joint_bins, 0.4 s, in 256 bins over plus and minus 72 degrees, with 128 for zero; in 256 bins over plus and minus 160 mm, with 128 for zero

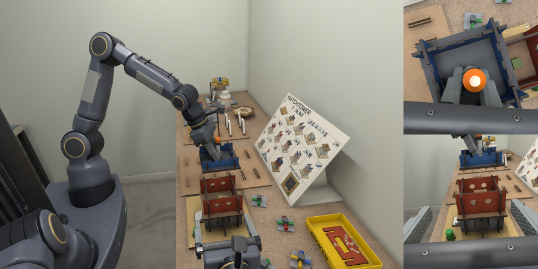R joints 67 63 67 93 7 64 76, 473 -185 163, 6 99 -14, 100 -7 0, 110. L joints -8 26 14 102 -35 39 14, 519 80 183, 38 -18 -91, -44 -90 0, 22. Torso joints 537. Base. Camera 391 -558 627, 11 87 -49, 98 -16 -7

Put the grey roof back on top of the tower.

128 128 128 128 128 128 128 255 107 140 127 124 117 130 157 0 128 128 128 128
